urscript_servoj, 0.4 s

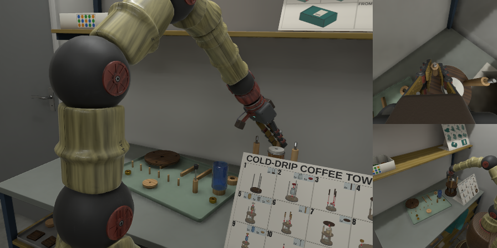R joints 23 3 40 82 -48 28 69, 644 -370 1060, 36 -53 -77, -82 -57 1, 18. Torso joints 186. Base. Camera -361 -225 1397, 94 17 -28, 19 -98 2
servoj([0.4098, 0.0479, 0.6954, 1.4368, -0.8296, 0.4850, 1.2126])
rq_move(220)
set_torso([0.186])
set_base([0.000, 0.000, 0.0000])

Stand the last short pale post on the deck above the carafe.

servoj([0.4097, 0.0498, 0.7023, 1.4336, -0.8391, 0.4801, 1.2231])
rq_move(196)
